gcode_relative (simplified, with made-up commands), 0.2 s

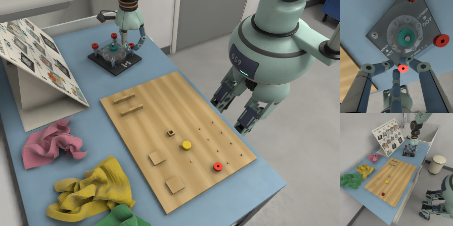R 434 -216 66, 1 -1 -100, -80 -60 0, 18, tips 0 -15 146, 20 5 148, -14 8 147. Base. Camera 739 479 606, -38 -52 -77, -85 53 6

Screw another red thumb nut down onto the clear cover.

G91 G1 X0.2 Y0.2 Z-0.5 A0.1 B-0.1 C-5.9 S18.1
M100 (index) -2.1 1.4 -0.8
